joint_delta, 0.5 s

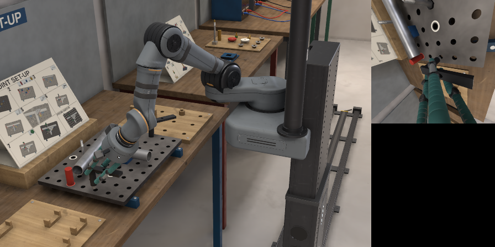R joints -24 -43 46 117 97 -41 46, 524 374 100, 64 2 -77, -66 -50 -56, 35. Torso joints 860. Base. Camera -300 1414 917, 38 -81 -45, -91 -41 -4

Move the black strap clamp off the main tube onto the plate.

R506488520498484497522490 B500500500
